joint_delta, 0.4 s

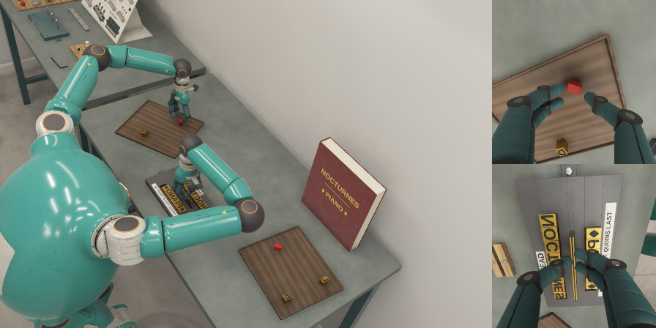R joints 107 48 -69 119 94 -90 -83, 386 -33 62, 0 4 -100, -100 3 1, 1, tips 0 -10 145, 12 7 146, -12 7 146. L joints 115 72 -98 79 -73 78 -58, 584 331 45, -1 0 -100, 6 -100 0, 30, tips 0 24 145, 12 -23 146, -12 -23 147. Torso joints 411. Base. Camera -229 -929 1336, 49 51 -71, 79 -59 12

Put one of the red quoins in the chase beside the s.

R466520509514484538487500t500515493i500488494m500488494 L486497499503494485503501t500501500i500500500m500500500 B500500500
